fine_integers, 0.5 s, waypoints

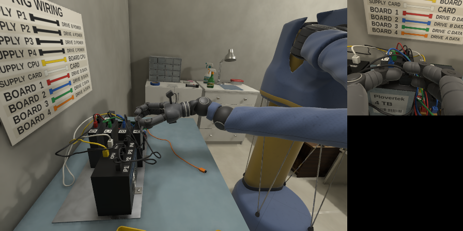R 246 -993 975, 5 -98 -19, -100 -6 4, 8, tips 0 -18 158, 15 5 157, -15 21 160. Base. Camera 787 -902 1231, -91 9 -41, 7 100 7
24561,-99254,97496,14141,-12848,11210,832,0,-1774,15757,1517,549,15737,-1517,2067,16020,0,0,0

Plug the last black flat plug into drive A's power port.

24693,-99303,97338,14246,-12871,10514,0,0,-431,15051,1517,-201,15436,-1517,558,15435,-1,1,-1
